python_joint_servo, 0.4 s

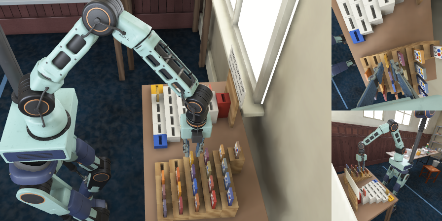R joints -10 38 -28 101 23 47 -119, 524 -93 135, 0 0 -100, 100 0 0, 26. Torso joints 388. Base. Camera 383 -730 1153, 4 63 -78, 100 -7 0
arm.servo_j([-0.177, 0.658, -0.487, 1.759, 0.407, 0.826, -2.071])
arm.gripper.move(0.026)
torso.move(0.388)
base.move(0.000, 0.000, 0.000)

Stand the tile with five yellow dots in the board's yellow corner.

arm.servo_j([-0.177, 0.661, -0.485, 1.758, 0.407, 0.822, -2.070])
